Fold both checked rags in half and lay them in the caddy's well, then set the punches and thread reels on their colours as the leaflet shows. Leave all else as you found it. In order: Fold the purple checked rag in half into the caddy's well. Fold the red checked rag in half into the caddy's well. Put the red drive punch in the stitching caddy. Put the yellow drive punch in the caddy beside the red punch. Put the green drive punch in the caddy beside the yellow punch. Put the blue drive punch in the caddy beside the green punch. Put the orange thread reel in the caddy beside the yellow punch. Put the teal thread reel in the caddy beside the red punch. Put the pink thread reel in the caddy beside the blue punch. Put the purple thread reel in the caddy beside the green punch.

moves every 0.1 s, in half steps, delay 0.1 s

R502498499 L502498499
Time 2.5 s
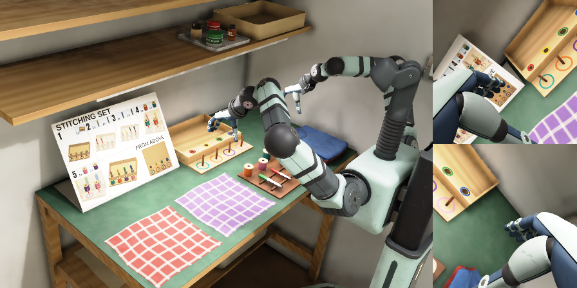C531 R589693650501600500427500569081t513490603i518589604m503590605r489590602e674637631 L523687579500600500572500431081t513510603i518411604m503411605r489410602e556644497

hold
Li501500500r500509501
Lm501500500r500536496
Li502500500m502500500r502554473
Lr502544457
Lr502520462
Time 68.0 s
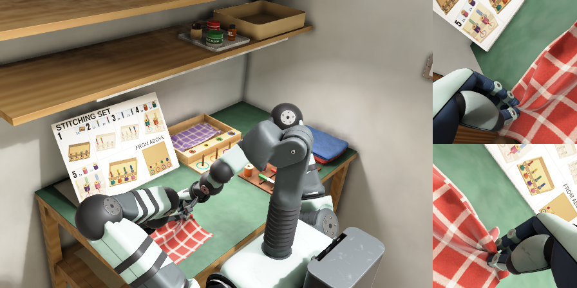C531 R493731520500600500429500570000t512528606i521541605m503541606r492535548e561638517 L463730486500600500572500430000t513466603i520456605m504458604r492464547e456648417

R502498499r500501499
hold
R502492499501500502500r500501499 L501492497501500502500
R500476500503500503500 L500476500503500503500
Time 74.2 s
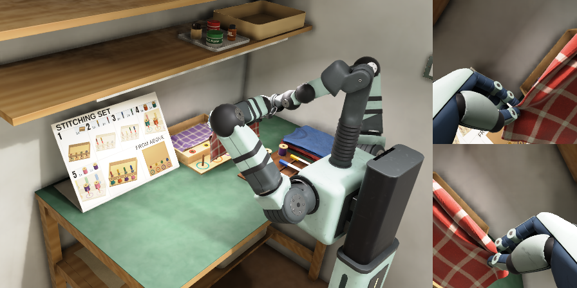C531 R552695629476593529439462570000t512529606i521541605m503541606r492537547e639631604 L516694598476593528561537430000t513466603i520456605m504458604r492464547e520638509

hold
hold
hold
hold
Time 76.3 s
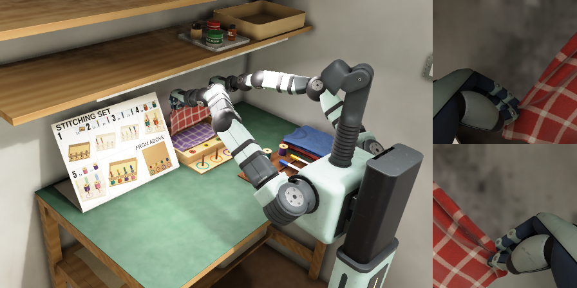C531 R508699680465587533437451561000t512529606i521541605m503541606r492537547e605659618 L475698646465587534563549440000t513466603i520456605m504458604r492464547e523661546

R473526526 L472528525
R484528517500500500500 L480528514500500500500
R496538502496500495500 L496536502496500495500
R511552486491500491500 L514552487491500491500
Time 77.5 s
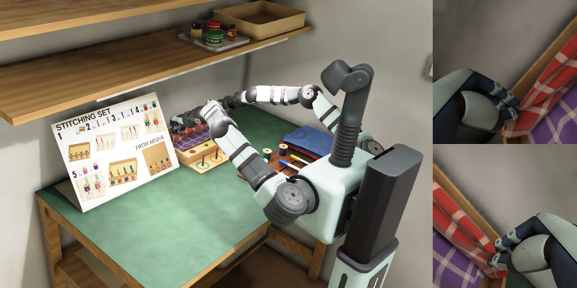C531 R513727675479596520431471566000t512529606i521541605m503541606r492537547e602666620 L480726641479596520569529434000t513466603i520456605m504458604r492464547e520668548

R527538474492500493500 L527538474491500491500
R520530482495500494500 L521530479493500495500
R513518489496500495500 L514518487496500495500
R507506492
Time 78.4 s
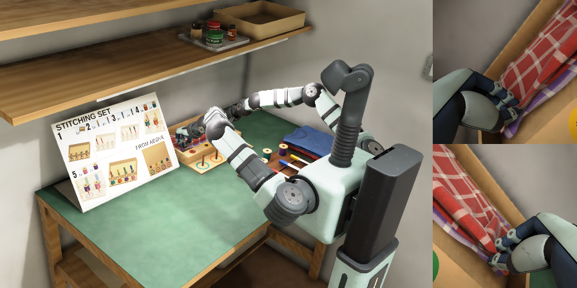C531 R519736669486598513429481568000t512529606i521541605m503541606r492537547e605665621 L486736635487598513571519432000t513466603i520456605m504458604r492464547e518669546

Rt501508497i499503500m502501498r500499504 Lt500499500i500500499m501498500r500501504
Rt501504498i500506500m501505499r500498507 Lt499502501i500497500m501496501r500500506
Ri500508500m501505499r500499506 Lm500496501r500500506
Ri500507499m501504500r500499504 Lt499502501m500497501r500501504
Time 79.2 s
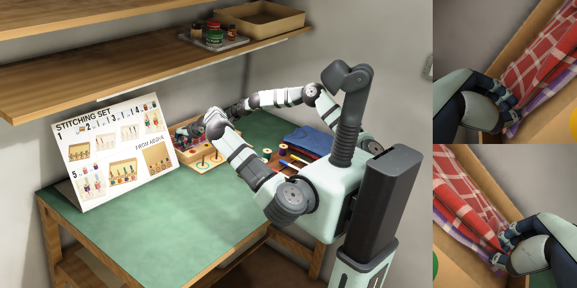C531 R519736669486598513429481568006t513531604i520550605m506549605r492533556e605665621 L486735635486598513571519432007t512470604i520451605m505451605r492466556e518669546

Ri500501500m500502500 L502494499t500502500i500497500
R504494498t500495500i500504500m500504500 L503494496t500505500i500495500m500495500
R506492495t500497500i500502500m500502500 L506492495t500502500i500498500m500498500
R512482488t500497500i500503500m500503500 L512482488t500503500i500497500m500497500
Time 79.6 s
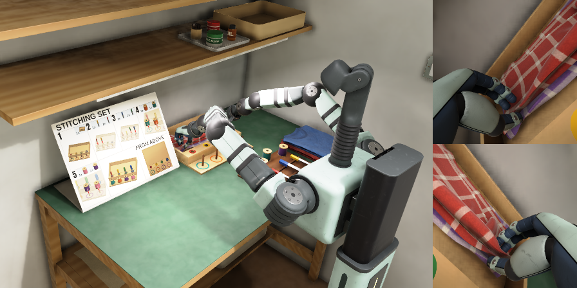C531 R520735669486598513429481568014t513526604i520553605m506553605r492534556e605664621 L487735635487598513571519432015t512474604i520447605m505447605r492466556e518668546

R518470482t500499500i500501500m500501500 L518468482t500502500
R523446478 L521448479t500505500i500495500m500495500
R525432477500502500500 L522432476t500508500i500492500m500492500
R530432479496508497500 L519430471t500510500i500490500m500490500
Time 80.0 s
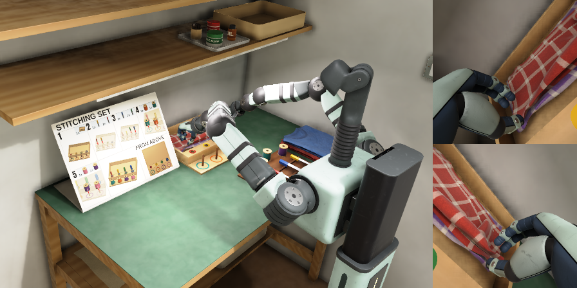C531 R523727666486598513429481568017t513524604i520554605m506555605r492534556e609658620 L490726631486598513571519432022t512478604i520443605m505443605r492466556e518663543

R537444480493514495500 L516442464499500498500
R543466484490524494500 L509466454496502497500
R549488487485532492500 L506486448496502497500e478488459
R554496488484534490500 L505496446496502497500
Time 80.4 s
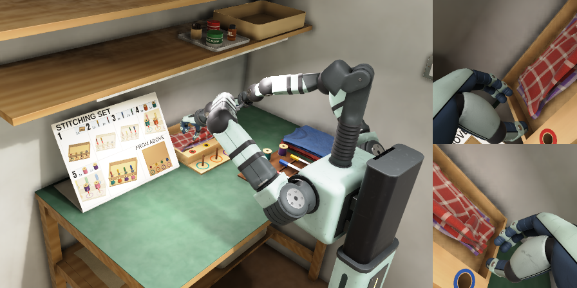C531 R532717662491599509439487578017t513524604i520554605m506555605r492534556e614649617 L493716623487598512571518431039t512486604i520434605m506434605r492466556e518654535

R556496487484534490500 L505496446496502497500
R555496485485532492500 L508494447496502497500
R556496487485534492500 L507494446496502497500
R555496489484534490500e499498498 L507494446496502495500
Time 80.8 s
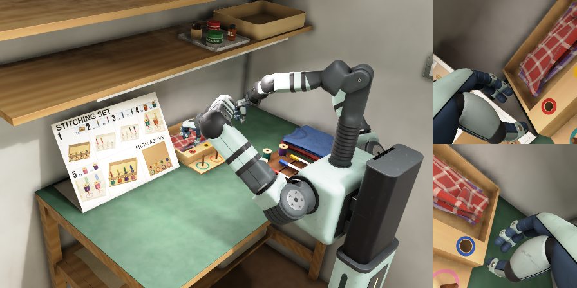C531 R544717659498600498460501592018t513524604i520554605m506555605r492534556e616646614 L494716611489599510570515430040t512486604i520434605m506434605r492466556e513651525

R554498488484532490500 L505494446
R557498488484534490500 L505494446498500496500
R557496488487534491500 L507496446496502497500
R556496487487534491500 L507496446496502497500
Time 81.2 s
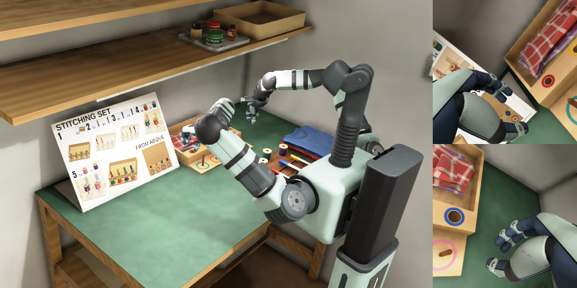C531 R556716657504599487485514598018t513524604i520554605m506555605r492534556e617644614 L495715600492599508570512429040t512486604i520434605m506434605r492466556e510649515

R554498487484532490500 L508496447496502495500
R555498489484532490500e495488485 L508494447
R557498488485534492500e495482476 L506494448496502497500
R556496487485534492500e496484478 L505494446496502497500
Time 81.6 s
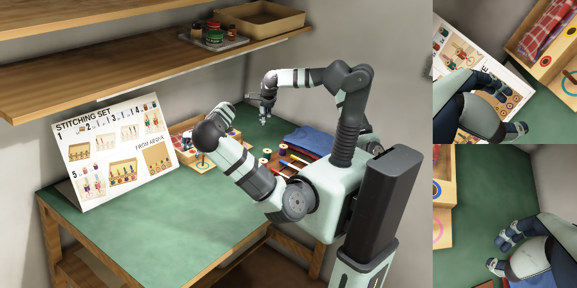C531 R568716654506597475511525596018t513524604i520554605m506555605r492534556e618642612 L497714588494600506569508428040t512486604i520434605m506434605r492466556e509648504

R556496487485532492500e498490486 L507494446496502497500
R557498488484532490500e497492488 L508494447496502497500
R557498490484534490500e497494490 L508496447496502497500
R557498490485534492500e497494490 L508496447496502495500
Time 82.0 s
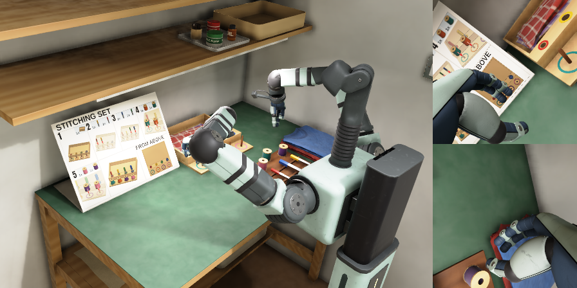C531 R580715651504593462537534587018t513524604i520554605m506555605r492534556e619639608 L498713577497600504568505427040t512486604i520434605m506434605r492466556e507649493

R558498488485534492500 L507496446
R558496488484532490500 L508494447496502497500
R555498489485530492500e496498495 L507494450496502497500
R542500491488526494500 L506496462496500497500
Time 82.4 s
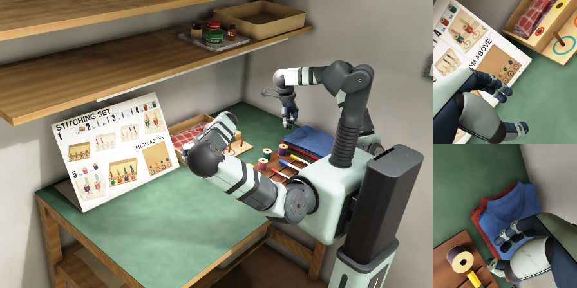C531 R592714648499588452559539570018t513524604i520554605m506555605r492534556e620638607 L499712565499600502567502426040t512486604i520434605m506434605r492466556e507652482

R531498492493518495500 L504498471
hold
R506500499499502498500 L502498495
L502498499
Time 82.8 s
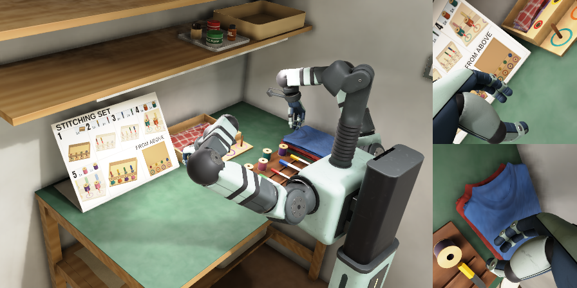C531 R597714647496585448568540561018t513524604i520554605m506555605r492534556e621637606 L499712560500600500567500426040t512486604i520434605m506434605r492466556e507654477

hold
B499501500
B494507503
B486518508
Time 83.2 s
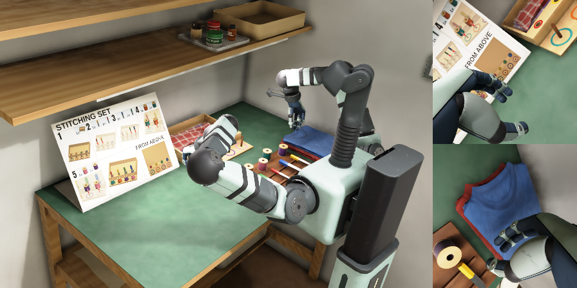C531 R597714647496585448568540561018t513524604i520554605m506555605r492534556e620637606 L499712560500600500567500426040t512486604i520434605m506434605r492466556e507654476

B477529513
B470538516
B465543519
B463546520
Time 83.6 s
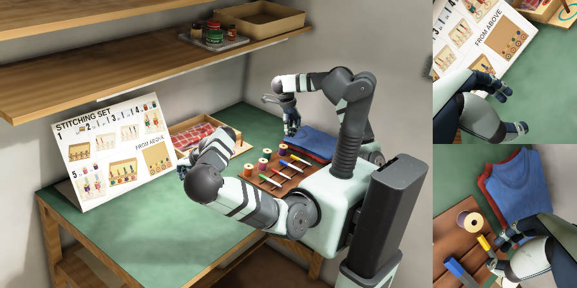C531 R589714629498585448565540564018t513524604i520554605m506555605r492534556e615637592 L495712537500600500570500429040t512486604i520434605m506434605r492466556e506654458

B464544519
B469539517
B475531514
B483521509
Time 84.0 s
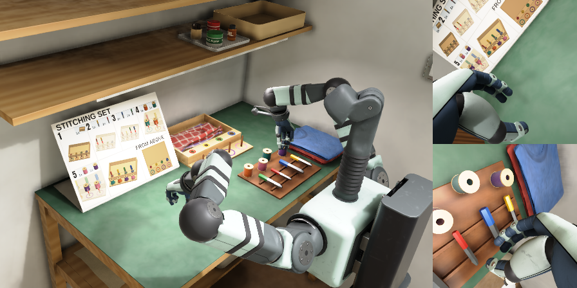C531 R579714603502586448562540568018t513524604i520554605m506555605r492534556e607637568 L490712507500600501574501433040t512486604i520434605m506434605r492466556e506654428

B493509504
hold
hold
hold
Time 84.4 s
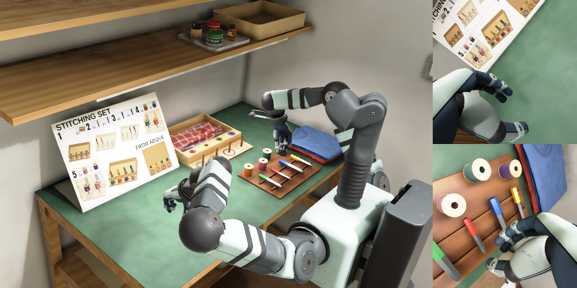C531 R577714599502585448561540568018t513524604i520554605m506555605r492534556e605638561 L490712502500600500575500433040t512486604i520434605m506434605r492466556e507653420

hold
hold
hold
hold
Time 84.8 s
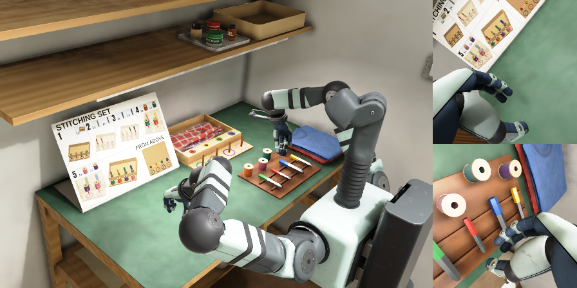C531 R577714598502585448561540568018t513524604i520554605m506555605r492534556e605637561 L490712501500600500575500434040t512486604i520434605m506434605r492466556e507654419

B500500501
B506495509
B516485525
B528475542
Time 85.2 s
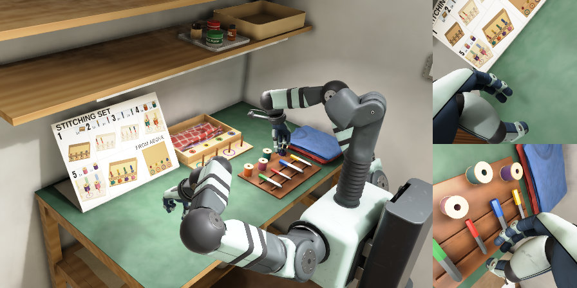C531 R575713599503586448560540570018t513524604i520554605m506555605r492534556e604637562 L489711500500600501576501435040t512486604i520434605m506434605r492466556e507654419

B536469554
B540466560
B540467559
B534471551
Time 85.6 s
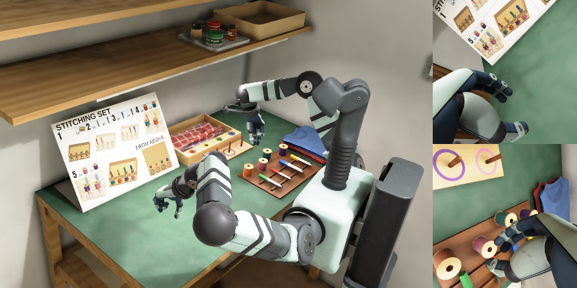C531 R550715614512585449548540578018t513524604i520554605m506555605r492534556e587638579 L482712502500600500586500448040t512486604i520434605m506434605r492466556e513653423

B524479537
B511490518
hold
hold
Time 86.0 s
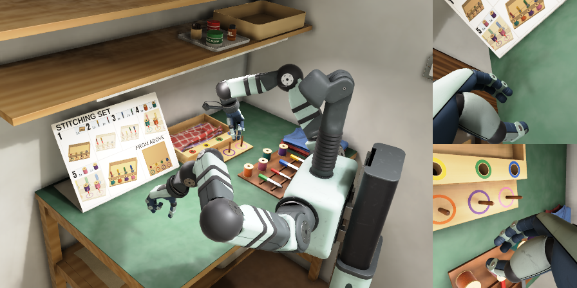C531 R536715619516585450540540582018t513524604i520554605m506555605r492534556e574637589 L479712502500600500590500456040t512486604i520434605m506434605r492466556e518654426

hold
hold
hold
hold
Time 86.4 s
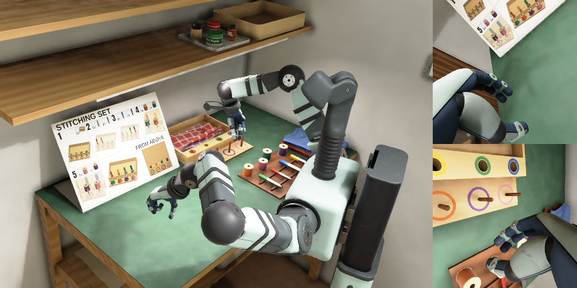C531 R537714618516585450540540582018t513524604i520554605m506555605r492534556e574637589 L479712501500600500590500456040t512486604i520434605m506434605r492466556e518654426

hold
hold
hold
R495500514506502504500i500501500
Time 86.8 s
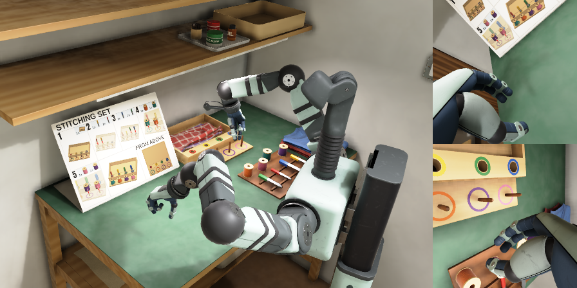C531 R537714618516585450540540582018t513524604i520554605m506555605r492534556e574637589 L479712500500600500590500456040t512486604i520434605m506434605r492466556e518654426

R486500529515504509500t500498500i500502500m500502500
R477500544523504515500
R469500556529506518500t500497500i500502500m500503500
R466500560531506520500i500502500
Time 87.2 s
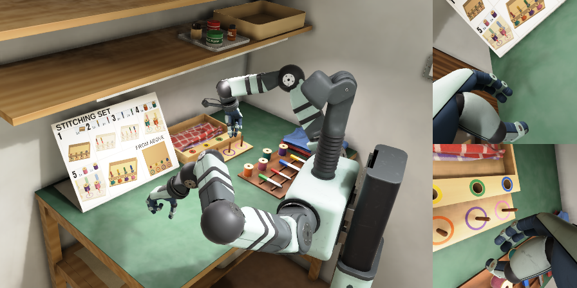C531 R532714626508592462540533586021t512523604i520556605m506556605r492534556e574638590 L479712501500600500590500456040t512486604i520434605m506434605r492466556e518654426

R466500560531506520500t500498500i500502500m500502500
R466500562533506520500t500497500i500503500m500502500
R466500562533508520500
R466502560531508520500t500497500i500503500m500503500
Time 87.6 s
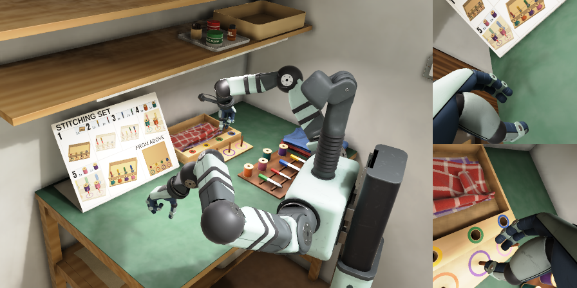C531 R523715640492599485540517590026t512520604i520559605m506559605r492534556e574640593 L479712501500600500590500456040t512486604i520434605m506434605r492466556e518654426

R466506562529506520500
R466508562525504516500t500497500i500502500m500503500
R466512562521504513500
R464518560517504509500
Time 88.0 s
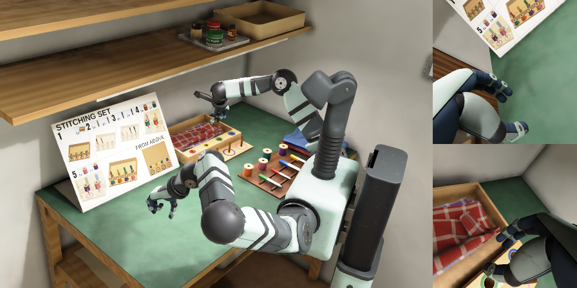C531 R515716654479598505542505591032t512517604i520562605m506562605r492534556e570644596 L479712501500600500590500456040t512486604i520434605m506434605r492466556e518654426

R464524562512502507500
R464528562
R468530562
R473524548
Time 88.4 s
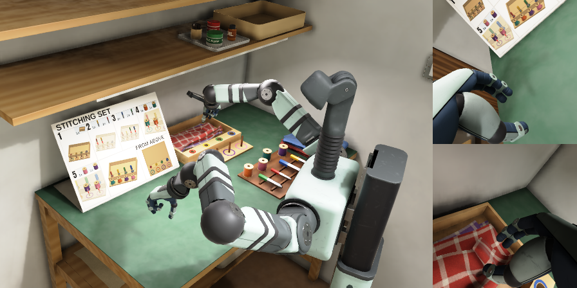C531 R506722668476596512543500590033t512516604i520562605m506563605r492534556e561656599 L479712501500600500590500456040t512486604i520434605m506434605r492466556e518654426

R482516533
R491506517
hold
hold
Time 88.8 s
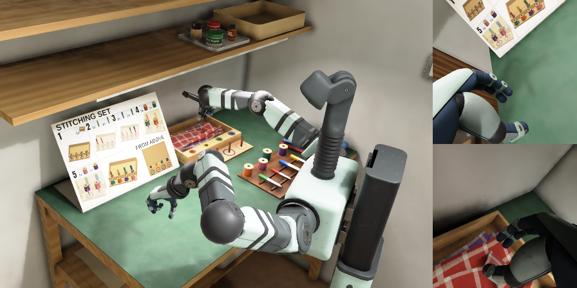C531 R502725675476596512543500590033t512516604i520562605m506563605r492534556e555667601 L479712501500600500590500456040t512486604i520434605m506434605r492466556e518654426

hold
hold
hold
R506510500502502496500
R510522501503502492500
